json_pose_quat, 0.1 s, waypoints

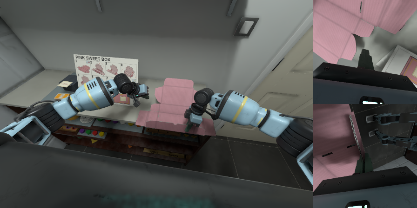R 437 -109 875, -30 18 -94, -95 1 30, 3. L 586 142 935, 45 -37 -81, 0 91 -42, 0. Base. Head 9 49. Camera 121 13 1417, 65 10 -75, 15 -99 0
{"right": {"position": [0.437, -0.109, 0.875], "rotation": [0.045, 0.683, -0.709, -0.169], "gripper": 0.003}, "left": {"position": [0.586, 0.142, 0.935], "rotation": [0.229, -0.049, 0.950, -0.209], "gripper": 0.000}, "base": [0.000, 0.000, 0.000], "head": [0.151, 0.850]}

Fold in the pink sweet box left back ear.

{"right": {"position": [0.427, -0.110, 0.874], "rotation": [-0.074, 0.702, -0.707, -0.045], "gripper": 0.000}, "left": {"position": [0.585, 0.142, 0.936], "rotation": [0.229, -0.049, 0.950, -0.208]}, "head": [0.144, 0.848]}
